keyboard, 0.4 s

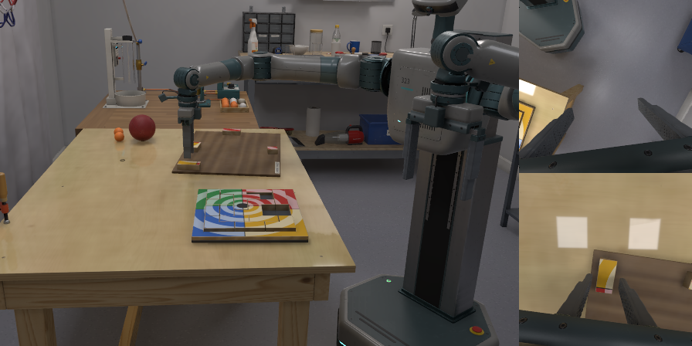R -235 551 1794, 0 100 0, 4 0 100, 53. L 363 361 1006, 0 100 0, 58 0 -81, 128. Base. Camera 620, 1 33 94, 100 -2 0

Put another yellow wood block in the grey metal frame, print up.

R> f27
